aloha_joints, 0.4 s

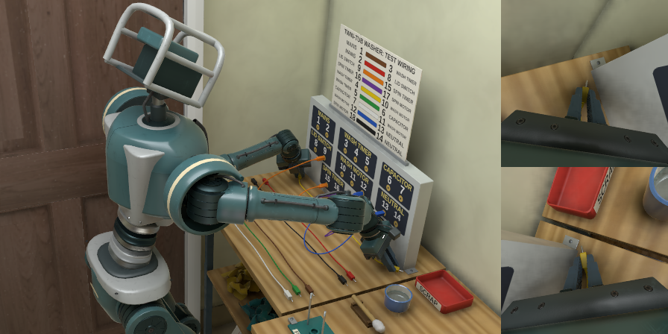R joints 85 30 -117 75 -125 61 -51, 615 -267 19, 44 -33 -84, -84 -47 -26, 11. L joints 39 3 -6 64 -11 -74 59, 660 278 19, 49 26 -83, 75 -61 26, 11. Torso joints 397. Base. Camera -505 -1315 1149, 45 74 -49, 87 -49 5
[0.689, 0.051, -0.099, 1.109, -0.200, -1.288, 1.037, 0.10, 1.482, 0.529, -2.037, 1.309, -2.175, 1.069, -0.892, 0.10, 0.397, 0.000, 0.000, 0.000]

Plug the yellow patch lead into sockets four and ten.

[0.675, 0.052, -0.097, 1.167, -0.199, -1.332, 1.028, 0.00, 1.504, 0.548, -2.036, 1.362, -2.177, 1.097, -0.877, 0.00, 0.397, 0.000, 0.000, 0.000]
